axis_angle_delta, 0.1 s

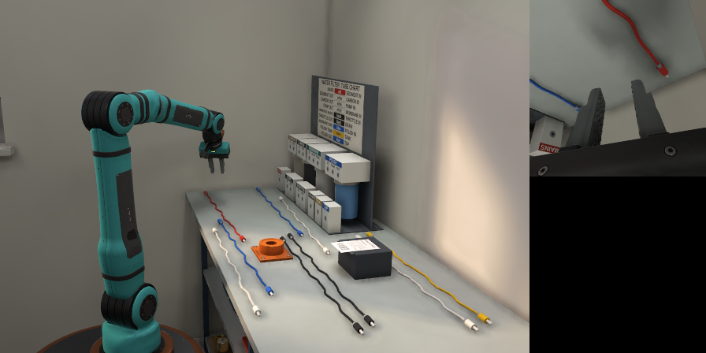R 451 446 138, 19 37 -91, -90 44 -1, 29. Camera -33 -1621 623, 30 92 -24, 95 -31 0

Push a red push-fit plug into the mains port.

position: -0.6 4.6 -1.7; rotation: -0.07 0.05 1.00 12.0
